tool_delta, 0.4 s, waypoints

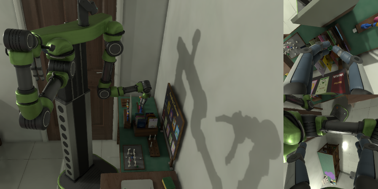R -394 497 907, 2 90 43, 8 43 -90, 126, tips 0 -75 146, 12 74 147, -12 74 147. L 119 1206 1599, -20 98 -7, 48 16 86, 6, tips 0 13 145, 12 -10 146, -12 -11 146. Base. Camera 2165, 5 56 82, 100 -9 0

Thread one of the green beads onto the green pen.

R500500500 L575633515492500493497t500498499i500501499m500501500 B500500500
